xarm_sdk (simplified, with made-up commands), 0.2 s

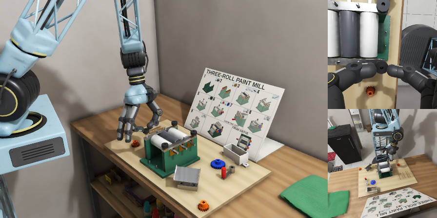R 478 50 156, -1 -25 -97, -98 -19 6, 17, tips 0 -22 158, 30 95 176, 0 18 160, -30 95 177. Base. Camera 84 -971 720, 39 83 -41, 89 -45 -6
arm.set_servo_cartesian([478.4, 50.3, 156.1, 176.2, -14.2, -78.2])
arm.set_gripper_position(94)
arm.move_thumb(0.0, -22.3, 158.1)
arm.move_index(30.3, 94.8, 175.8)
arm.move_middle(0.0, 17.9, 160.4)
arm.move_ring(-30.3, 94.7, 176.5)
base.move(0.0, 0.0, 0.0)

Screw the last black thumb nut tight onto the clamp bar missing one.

arm.set_servo_cartesian([478.6, 50.4, 154.0, 176.3, -14.2, -78.1])
arm.set_gripper_position(12)
arm.move_thumb(0.0, -15.0, 154.5)
arm.move_index(30.3, 94.6, 175.7)
arm.move_middle(0.0, 6.3, 154.7)
arm.move_ring(-30.3, 94.3, 176.8)
